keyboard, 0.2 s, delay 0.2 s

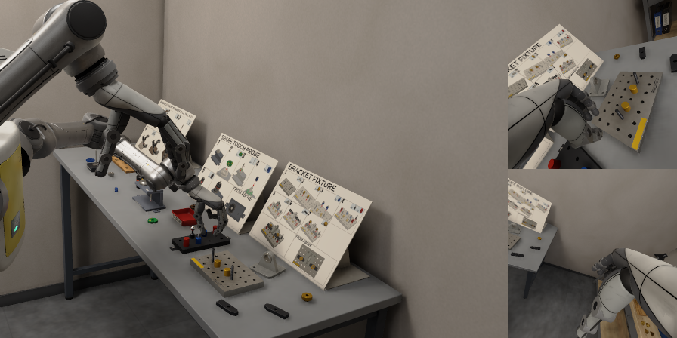R -163 274 816, 0 100 0, 98 0 22, 104, tips 9 -10 133, 25 112 135, 7 113 135, -11 113 131. L -88 710 1540, 4 100 -4, -100 4 4, 23, tips 15 -31 134, 26 -70 135, 6 -70 135, -11 -44 71. Base. Camera 815, 2 31 95, 100 -7 0

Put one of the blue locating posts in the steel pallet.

L> a13 f21 w28 i1
